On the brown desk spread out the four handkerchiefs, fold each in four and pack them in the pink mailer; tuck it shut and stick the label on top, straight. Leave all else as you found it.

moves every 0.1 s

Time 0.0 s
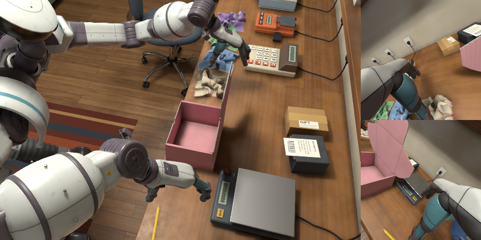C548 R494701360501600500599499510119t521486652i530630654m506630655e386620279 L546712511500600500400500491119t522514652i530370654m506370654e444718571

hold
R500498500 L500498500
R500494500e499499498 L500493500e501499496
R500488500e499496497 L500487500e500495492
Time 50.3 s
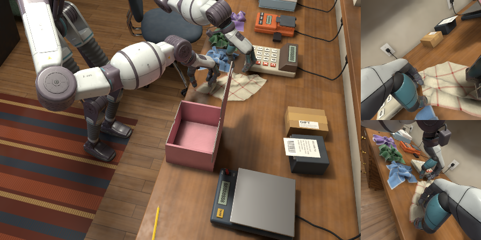C548 R522734512503600501593497537046t521524653i530592655m505590655e403673434 L563735534504600498411504546039t521472653i530412654m506412654e484713645

R502501505500497500500i499500500 L502501501501501501500m500497500
R502501504500498501500 L502501501
R502501503500498501500i500499500 L503500500
R501501503500497501500 L503502500
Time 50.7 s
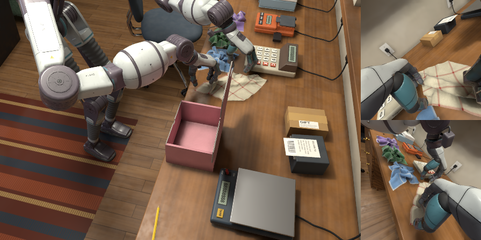C548 R523734514502600501591497541047t521524653i530591655m505591655e405673434 L564735534503600499412503547046t521475653i530409654m506409654e485713645

R501501503500497500500 L503501500500501501500
R501501502499497500500 L502501500
R501501502 L502501500
R501500502500498500500 L502501500
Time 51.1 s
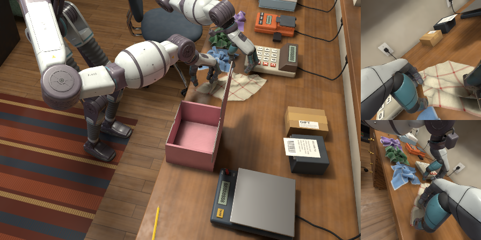C548 R523735515502600501590498545046t521524653i530591655m505591655e407673435 L565736534502600499412502548046t521475653i530409654m506409654e486712645

R500502502 L503502500500501500500
R500503501500498500500 L502504499
R500505501 L502506499
R501507501500499500500 L502507500
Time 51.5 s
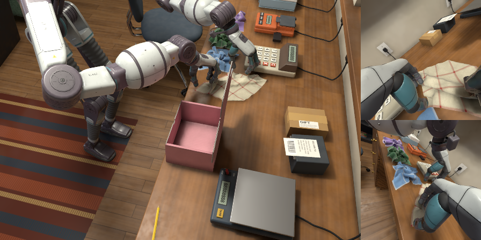C548 R523736515502600501588498547046t521524653i530591655m505591655e407673435 L566738534502600499413502548046t521475653i530409654m506409654e486712645

R500509502500499500500 L502508500
R500509501500499500500 L501509500
R500508500500499500500e502499500 L501508499
R500506500 L501506500
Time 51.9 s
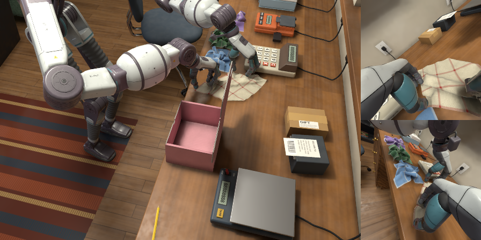C548 R524740515502600501588498548046t521524653i530591655m505591655e408674436 L566741534502600499413502548046t521475653i530409654m506409654e485713644

R500504500 L501504500
hold
L500501500
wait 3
R500501500 L500501500
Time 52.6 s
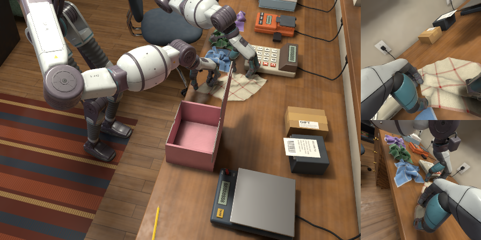C548 R524741515502600501588498548046t521524653i530591655m505591655e408674436 L567742534502600499412502548046t521475653i530409654m506409654e485713644

R500503500 L500503500
R500505500 L500505500
R500505500 L500505500
R500504500 L500504500
